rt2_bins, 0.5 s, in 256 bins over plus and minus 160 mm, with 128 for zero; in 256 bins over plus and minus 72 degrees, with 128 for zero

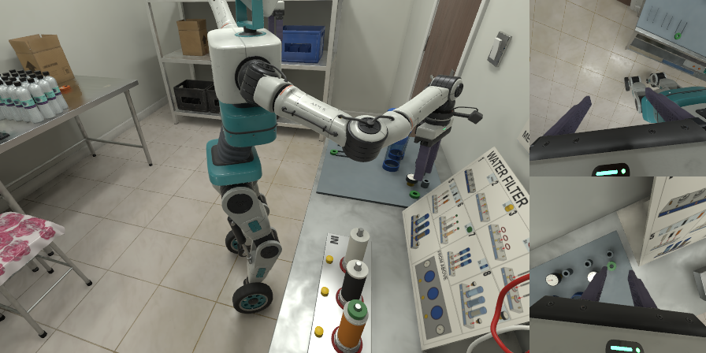R 526 -390 118, 3 -9 -100, -87 -49 2, 49. L 223 299 377, 0 0 -100, 0 -100 0, 128. Base. Camera -83 -976 633, 15 79 -59, 98 -21 -3

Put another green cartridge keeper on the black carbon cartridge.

0 136 136 88 128 128 127 157 128 128 128 128 128 128 0 128 128 128
